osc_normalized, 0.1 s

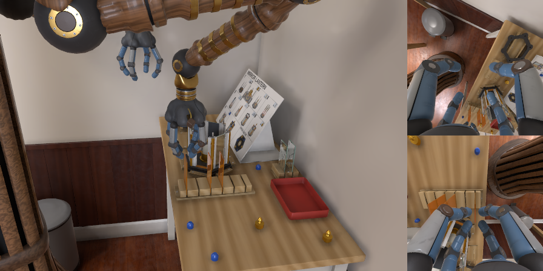R 431 -94 164, 0 0 -100, -30 95 0, 29, tips 0 -24 179, 25 0 179, 0 24 178, -24 0 178. L 511 346 301, 0 0 -100, 76 65 0, 95, tips 0 58 179, 58 1 178, 0 -57 178, -57 0 179. Camera -123 -893 694, 55 71 -44, 80 -60 3

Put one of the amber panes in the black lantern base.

[0.001, 0.001, -0.028, 0.000, 0.000, 0.000, 0.71, 0.000, 0.000, 0.000, 0.000, 0.000, 0.000, 0.000, 0.000, 0.000, 0.000, 0.000, 0.000, 0.000, 0.000, 0.000, 0.000, 0.000, 0.000, 0.03, 0.000, 0.000, 0.000, 0.000, 0.000, 0.000, 0.000, 0.000, 0.000, 0.000, 0.000, 0.000]
